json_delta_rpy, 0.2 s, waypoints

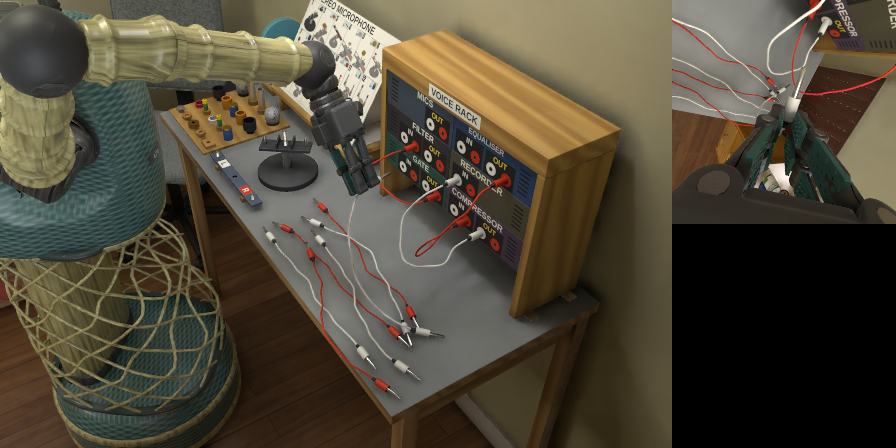R 712 -214 1082, 44 -36 -82, 64 -51 57, 13. Camera 834 -1209 1827, -13 75 -65, 99 15 -3

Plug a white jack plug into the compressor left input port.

{"arm": {"position": {"x": 13.2, "y": 60.8, "z": -8.7}, "rotation": {"roll": -2.5, "pitch": -2.9, "yaw": -8.6}, "grip": 0.00}}
